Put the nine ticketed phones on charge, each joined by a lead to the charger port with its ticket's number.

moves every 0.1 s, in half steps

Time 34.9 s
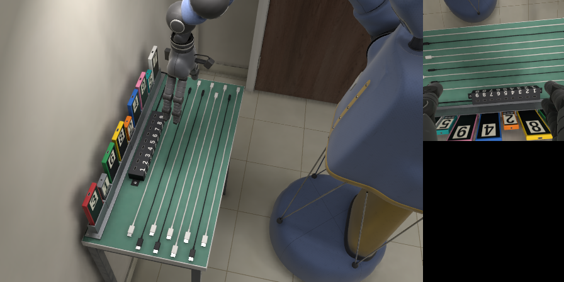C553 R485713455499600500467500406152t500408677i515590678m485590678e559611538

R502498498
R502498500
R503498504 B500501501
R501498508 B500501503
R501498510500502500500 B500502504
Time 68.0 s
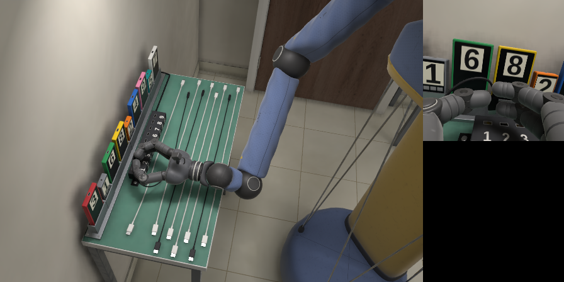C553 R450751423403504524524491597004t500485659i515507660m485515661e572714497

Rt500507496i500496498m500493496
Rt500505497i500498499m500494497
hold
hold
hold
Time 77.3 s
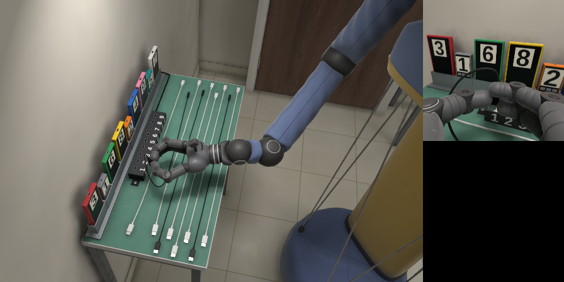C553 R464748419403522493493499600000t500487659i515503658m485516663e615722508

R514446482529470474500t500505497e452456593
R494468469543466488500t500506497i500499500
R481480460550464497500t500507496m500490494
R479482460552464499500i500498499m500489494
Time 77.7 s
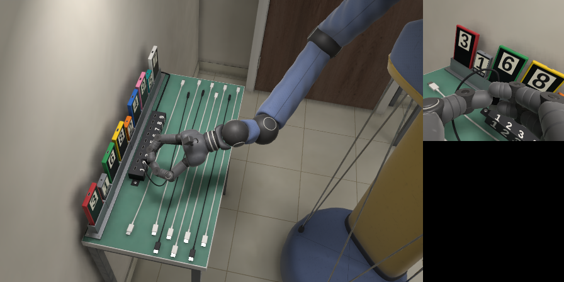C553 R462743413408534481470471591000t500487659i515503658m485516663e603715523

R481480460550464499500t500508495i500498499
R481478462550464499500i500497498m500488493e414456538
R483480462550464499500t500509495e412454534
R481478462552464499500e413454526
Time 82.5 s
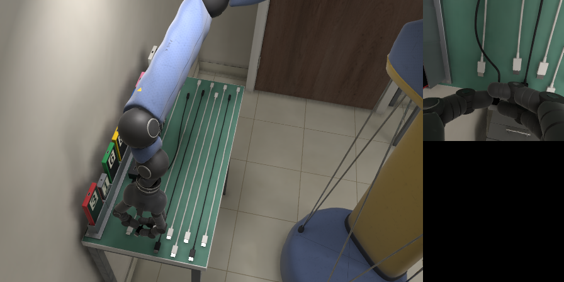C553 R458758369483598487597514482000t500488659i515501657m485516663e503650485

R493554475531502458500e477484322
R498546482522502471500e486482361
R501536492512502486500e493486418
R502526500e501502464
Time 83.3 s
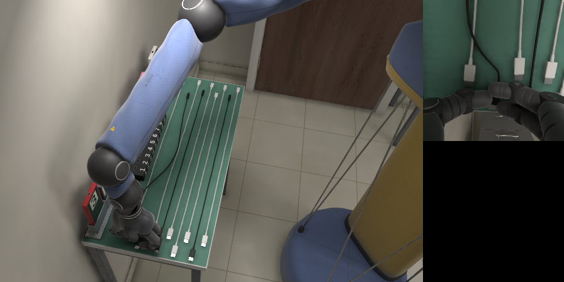C553 R457771366501600500598499482000t500486659i515502658m485516662e500648458

Rt500505497
Rt500507497i500499500m500491496
Rt500508496i500499499
Rt500509495i500498499m500490496
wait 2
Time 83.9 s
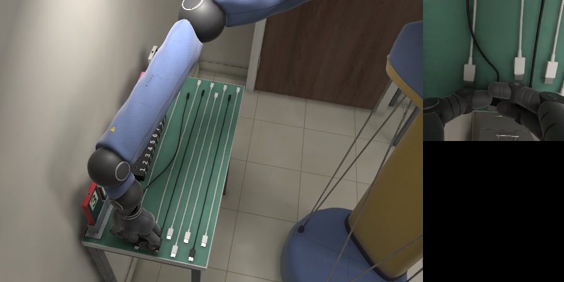C553 R457771366501600500598499482000t500486660i515502658m485516662e500648458

hold
hold
hold
R502502500t500510494i500498499m500489495
R502504500t500507495i500499499m500491496
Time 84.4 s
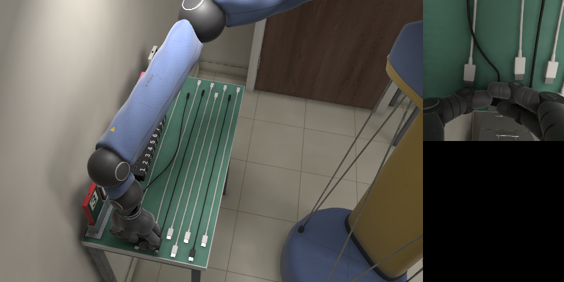C553 R457771366501600500598499482000t500487660i515501658m485516662e500648458

Rt500502499m500497499
Rt500499500i500501500m500500499
Rt500497501i500503501m500502500
Rt500496500i500504500m500504500
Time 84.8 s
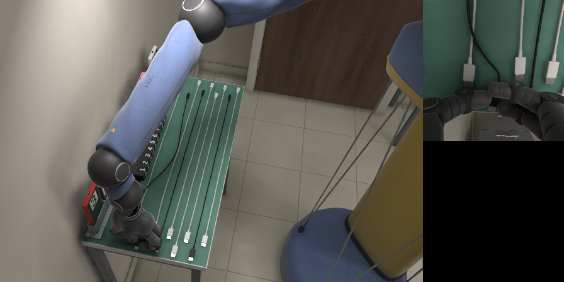C553 R457772366501600500598499482002t500485660i515502657m485517662e500649458

Rt500495500i500505500m500505500
Rt500493499i500518502m500508499
Rt500495499i500521503m500504499
Rt500498499i500520503m500499499
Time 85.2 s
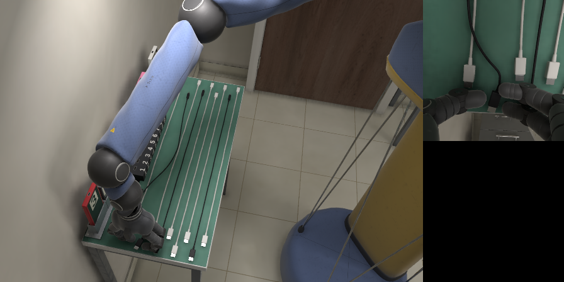C553 R457772366501600500598499482021t500478659i515520659m485523661e500649458

R504498499i500511502
Ri500500501
Ri500495500
hold
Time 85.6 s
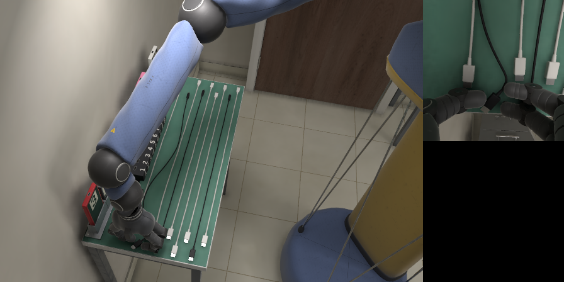C553 R457772366501600500598499482021t500478658i515522660m485521661e500649458

Ri500497500
hold
Ri500499500
hold
R502496500500502500500
R502490500500510500500
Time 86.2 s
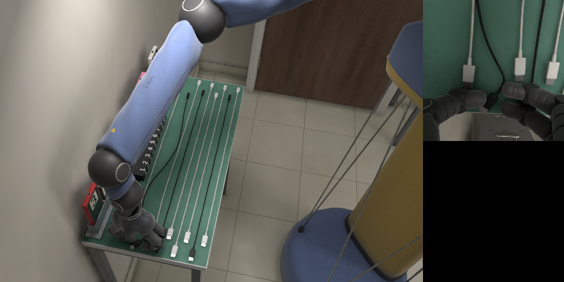C553 R457772366501600500598499482020t500479658i515520660m485521661e500649458

R502484500500520500500m500499499
R504486499500530502500t500502499i500498499m500498499
R508490499502536500500t500499500i500500501m500499500
R508494499502536500500t500502499i500499499m500498499
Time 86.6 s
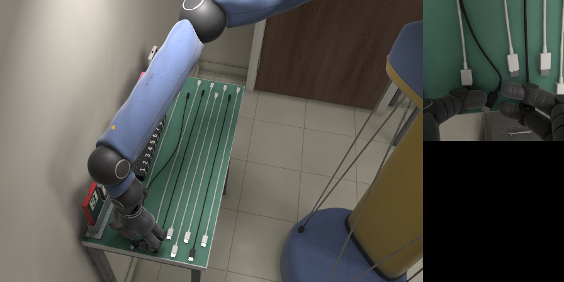C553 R457770366500600500593500463018t500479658i515520660m485519660e500650459

R506492497500536500500t500504499i500497499m500497499
R506494499500538500500t500505498i500496498m500496498
R506492499500536500500t500499501i500500501m500501501
R506494499502530500500e499494494
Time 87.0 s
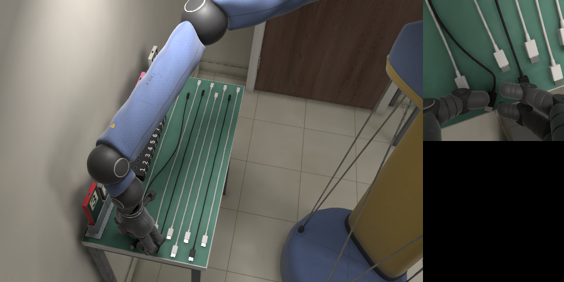C553 R458769366500600500580499440012t500483657i515517659m485517659e501652460

R506494499500524500500e491480491
R504494497500518500500
R504496499500512500500
hold
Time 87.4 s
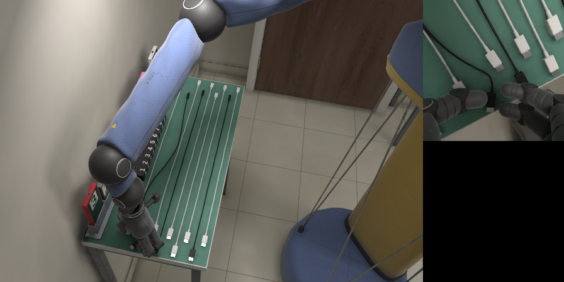C553 R458769366501600500571499429016t500480658i515519660m485519660e500649460

hold
R502496500
R500496500
R496496501502502498500
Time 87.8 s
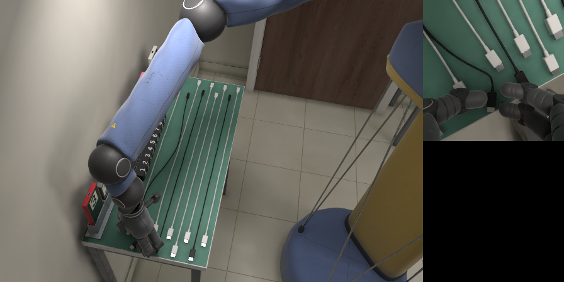C553 R458769366501600500570499429016t500480658i515519660m485519660e500649460

R496496501501502496500
R498506500
R500516502
R502520502
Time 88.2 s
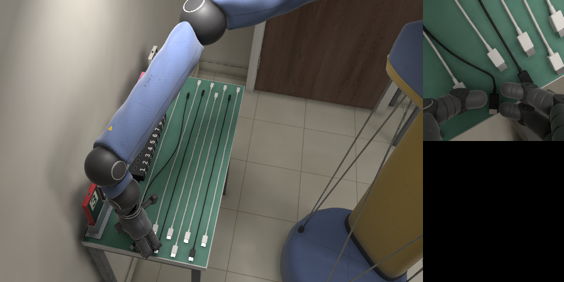C553 R457771366503600500570498428016t500480658i515519660m485519660e501650458

R504514499
R504508499
hold
Rt500498502
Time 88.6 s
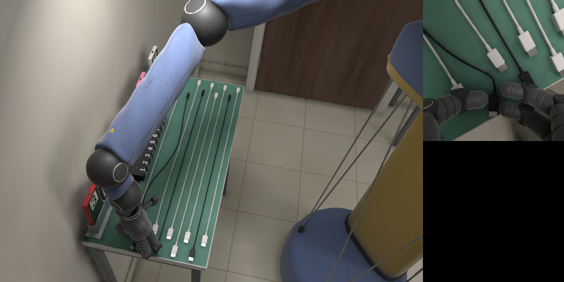C553 R457772366502600501570499428015t500481657i515519660m485519660e501651457

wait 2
Rt500497503
hold
R502502500
R502496500t500497503
R504494499t500497503
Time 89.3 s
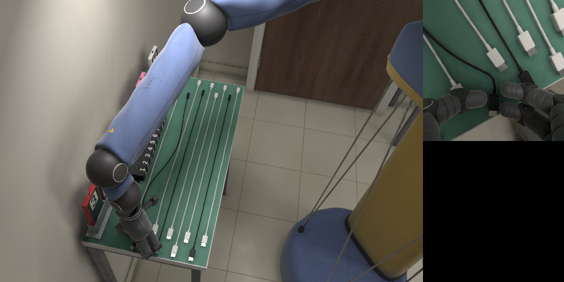C553 R457772366502600501570499428017t500479659i515519660m485519660e501651457

R504496501498502498500
R504498501t500498501
R504502501500502500500
R504504499t500499500
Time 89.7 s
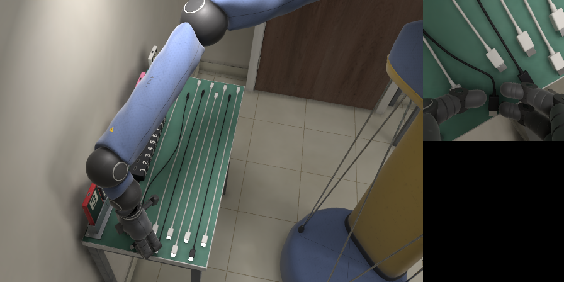C553 R457772366502600500569499427018t500478660i515519660m485519660e501651458

R504504499
hold
Rt500499500
Rt500500499
hold
Rt500501500i500499500m500499500
Rt500505501i500495500m500495500
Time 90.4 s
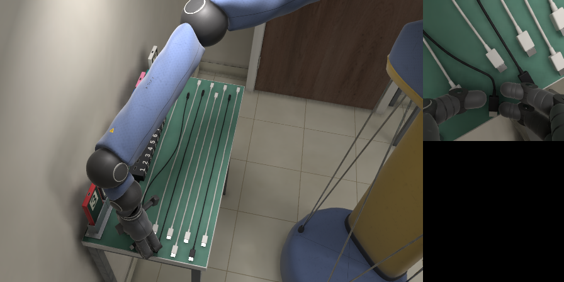C553 R457772366502600501569499427018t500479658i515519660m485519660e501651457

hold
Rt500505500i500495500m500495500
Rt500504500i500495500m500495500
Rt500504500i500495500m500495500
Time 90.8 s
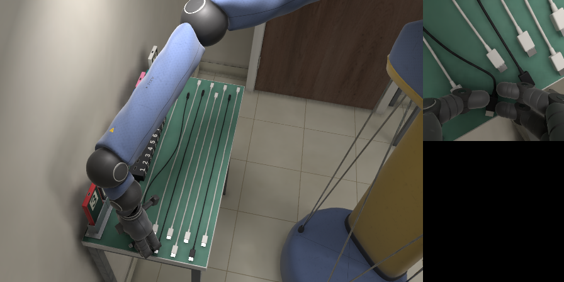C553 R457772367502600501569500427008t500483659i515512660m485514660e501651457

Rt500499500i500495500m500500499
Rt500501499i500500499m500498499
Rt500503497i500499498m500497498
Rt500506497i500498498m500495498
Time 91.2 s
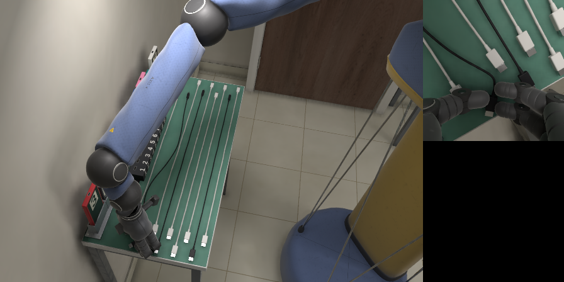C553 R457772366502600501569499427007t500483658i515510660m485513660e501651457

Ri500497498
hold
hold
R504496499
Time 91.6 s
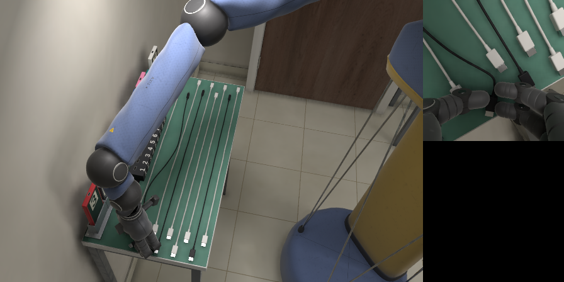C553 R457772366502600501568499427006t500483658i515510660m485513660e501651457

R504488499
R504480499
R502474500t500506497i500498500m500493497
R502470500e492480499
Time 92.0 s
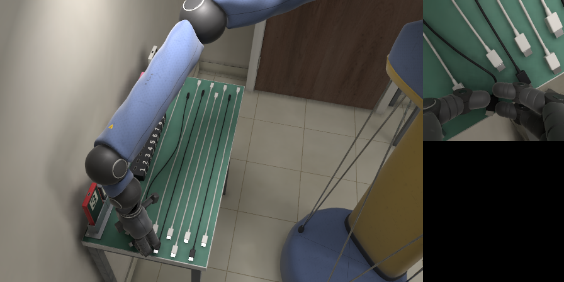C553 R458768366502600500569499427004t500484658i515507658m485514661e500650459

R502468498e485466496
R502470498e485468496
R504480499e491480495
R504488499e497494494
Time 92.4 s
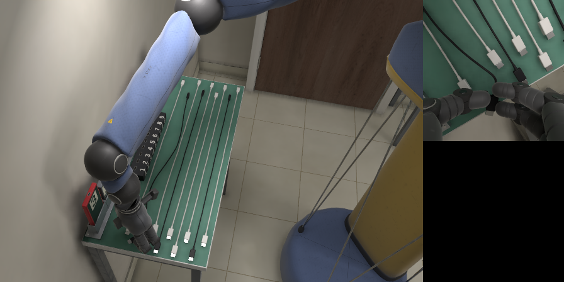C553 R458764366502600500569499427004t500484658i515507658m485514661e498644459

hold
hold
hold
R494508499
R486520500
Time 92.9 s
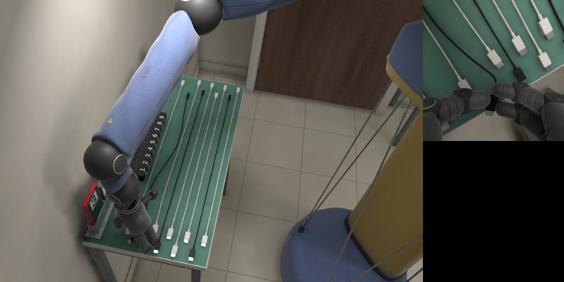C553 R457764366502600500569499427004t500484658i515507658m485514661e498644459

R482526502
R482524502
R484520502
R488516502
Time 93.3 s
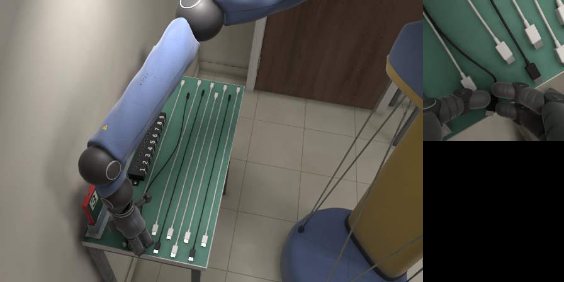C553 R453770367503600500569499427004t500484658i515507658m485514661e499646455

R494510499
R498504498t500504499m500494497
Rt500501500m500498499
Rt500499500i500501500m500501500
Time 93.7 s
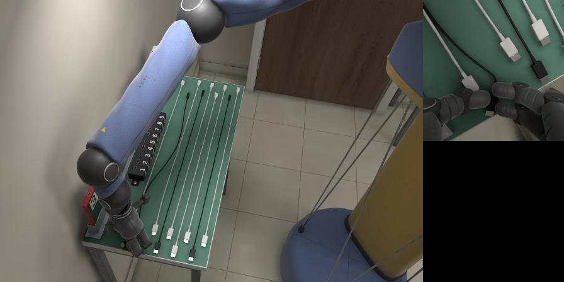C553 R451771367502600500569499427004t500484659i515507658m485514661e499646454

R502502500t500497500i500503500m500502500
Rt500496500i500504500m500504500
Rt500494500i500505500m500505500
Rt500492501i500511501m500505500
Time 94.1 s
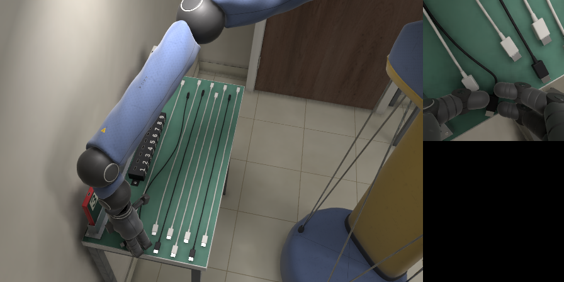C553 R451772367502600501569499427010t500482657i515511658m485518661e499646454

Rt500492502
Ri500506501m500501499
R502498500
R502498500500500502500t500497502m500499499
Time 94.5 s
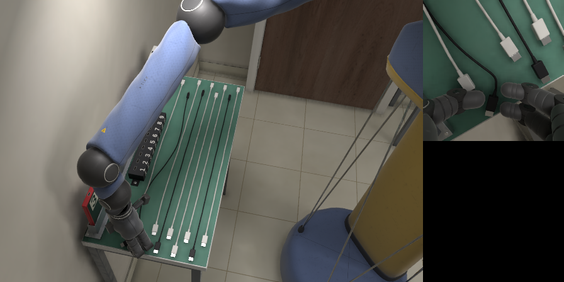C553 R451772367502600501569499427021t500477657i515519659m485520660e499646454

R504498499505500509500i500500501m500499500
R506500497510498517500t500499502
R506504497510498513500
R504508499t500501502
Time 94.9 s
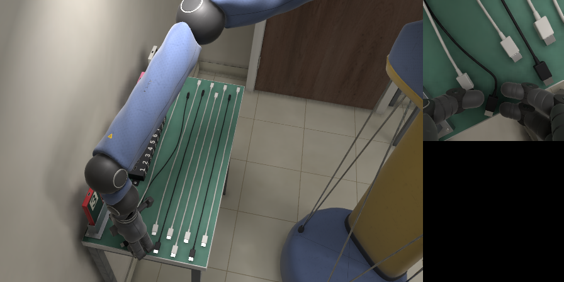C553 R451772367494600506569508428021t500476659i515519660m485519660e499646452

R502506502
hold
Rt500501500
Rt500503498
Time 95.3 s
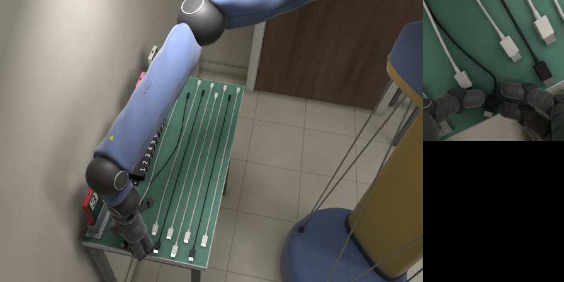C553 R452772367494600506569508428020t500476660i515519659m485519659e499646452

Rt500505497i500498500m500499500
R502500502t500502499i500500501m500500501
R500494502500502502500
R500492502500510502500i500501501
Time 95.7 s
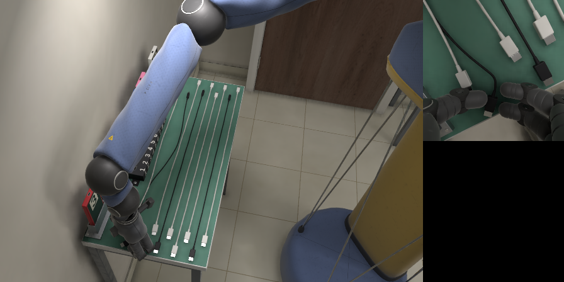C553 R451772367494600506569508428016t500480658i515518660m485519660e499646452

R502494502500518500500i500501501m500501501
R504496501502524500500
R504496501502522500500
R502500500500514500500
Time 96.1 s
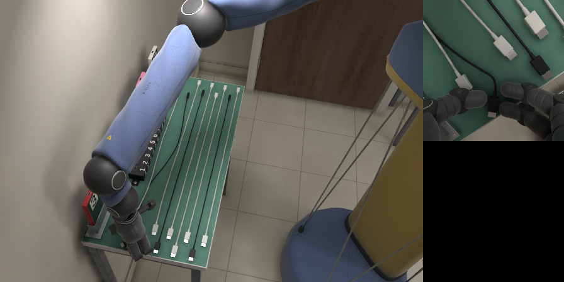C553 R451772367495600507558509419017t500480659i515519661m485519660e499647452

R500502500
R502502500
hold
hold
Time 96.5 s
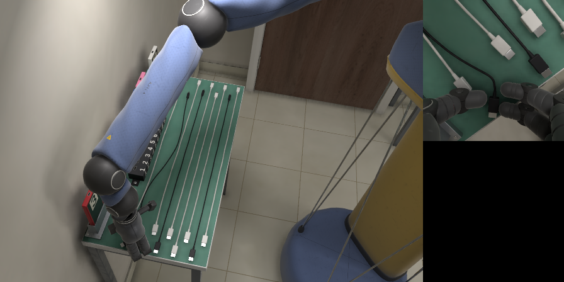C553 R451772367495600507556508417017t500480659i515519660m485519660e500648452

Ri500501500
hold
Rt500505500i500495500m500495500
Ri500496501
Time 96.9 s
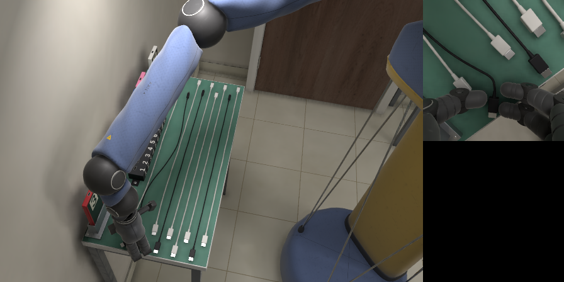C553 R451772367495600507556508417015t500481659i515518660m485518660e500648452

Rt500505500i500496501
Rt500499500i500496501m500501501
Ri500495501
Ri500495500
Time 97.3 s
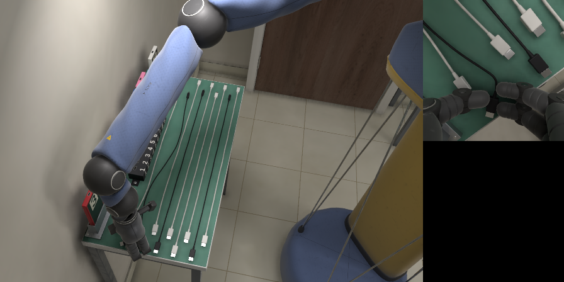C553 R451772367495600507556508417009t500483659i515512660m485516660e500648452

Ri500495500
Ri500495500
Ri500495500
Ri500495500
